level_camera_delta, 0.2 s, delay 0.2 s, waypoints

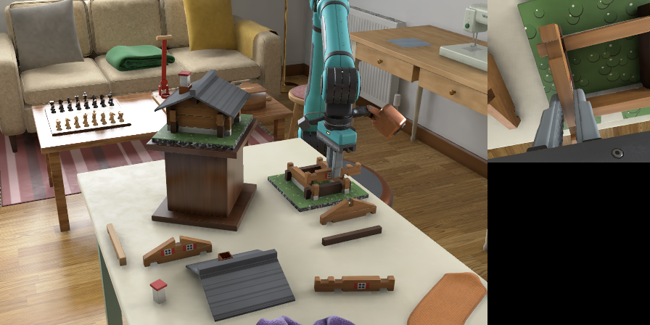R 228 637 1318, 0 100 0, -39 0 92, 13. Base. Camera 713, 0 42 91, 100 0 0

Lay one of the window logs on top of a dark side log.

R500515501500500500487 B500500500
